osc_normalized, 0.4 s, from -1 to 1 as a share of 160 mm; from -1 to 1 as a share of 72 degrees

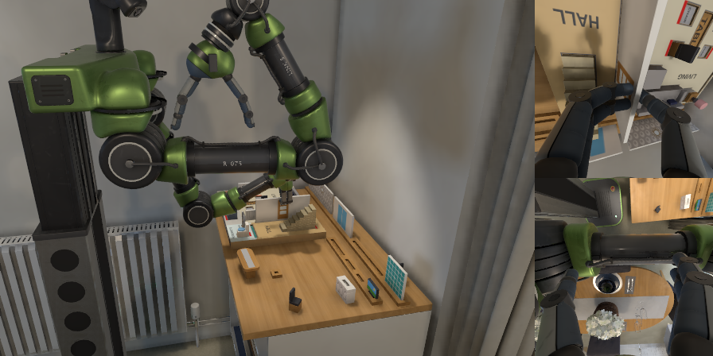R 243 -239 1440, 0 0 -100, 100 0 0, 126, tips 0 -75 146, 12 74 147, -12 74 147. L 557 331 966, 9 30 -95, -3 95 30, 1, tips 0 22 147, 12 3 136, -12 3 136. Base. Camera 169 -1037 1636, 21 90 -37, 97 -23 1

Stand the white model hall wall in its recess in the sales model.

[0.000, 0.000, 0.000, 0.000, 0.000, 0.000, -1.00, 0.000, 0.000, 0.000, 0.000, 0.000, 0.000, 0.000, 0.000, 0.000, -0.001, 0.002, -0.011, 0.000, 0.000, 0.000, 1.00, 0.000, 0.042, 0.013, 0.000, -0.022, 0.014, 0.000, -0.022, 0.014, 0.000, 0.000, 0.000]
